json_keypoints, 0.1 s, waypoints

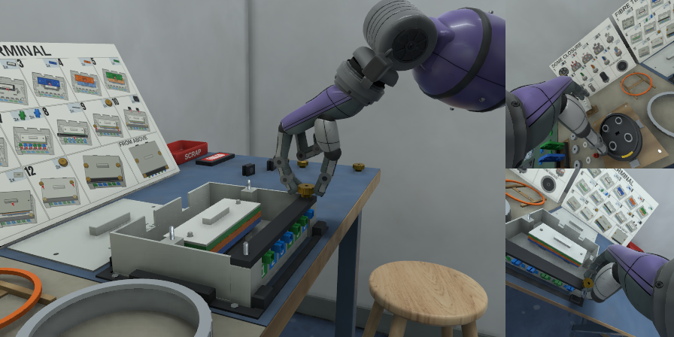R 336 -155 71, 0 0 -100, 100 -7 0, 20, tips 15 29 124, 24 64 125, 6 64 126, -11 42 56. L 411 353 255, 0 0 -100, -100 0 0, 96, tips 15 12 123, 21 -106 124, 4 -106 125, -13 -107 122. Base. Camera 156 400 245, 41 -88 -25, -91 -42 -1
{"right": {"points": [336.1, -155.6, 191.0, 316.3, -154.1, 70.9, 356.3, -156.8, 71.0], "thumb": [14.7, 28.6, 124.4], "index": [23.7, 63.6, 125.2], "middle": [5.7, 63.8, 125.7], "ring": [-10.6, 42.3, 55.7]}, "left": {"points": [411.4, 353.1, 375.0, 353.4, 353.2, 255.0, 469.4, 353.1, 255.0], "thumb": [15.0, 12.0, 123.1], "index": [21.1, -105.7, 124.2], "middle": [3.9, -106.2, 125.3], "ring": [-12.6, -106.9, 121.5]}, "base": [0.0, 0.0, 0.000]}

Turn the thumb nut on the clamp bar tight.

{"right": {"points": [335.9, -156.4, 191.6, 315.1, -165.6, 71.6, 356.9, -146.8, 71.7], "thumb": [14.4, 26.0, 124.4], "index": [23.7, 66.9, 125.2], "middle": [5.7, 66.9, 125.6], "ring": [-10.8, 42.6, 55.6]}, "left": {"points": [411.5, 352.7, 375.0, 353.5, 352.9, 255.0, 469.5, 352.8, 255.0]}, "base": [0.0, 0.4, 0.000]}
